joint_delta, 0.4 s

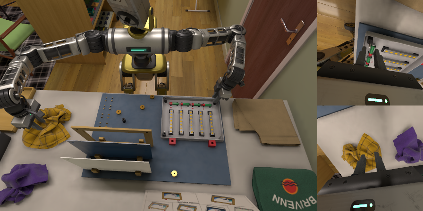R joints 100 66 -84 83 -87 106 -69, 458 -420 995, 0 0 -100, 100 -6 0, 26. L joints 105 110 -105 126 -84 89 -76, 251 404 876, -1 -20 -98, 100 -5 0, 23. Torso joints 345. Base. Camera 807 95 1726, -52 0 -86, 0 100 0

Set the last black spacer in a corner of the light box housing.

L473350513610484446777500 B500500500
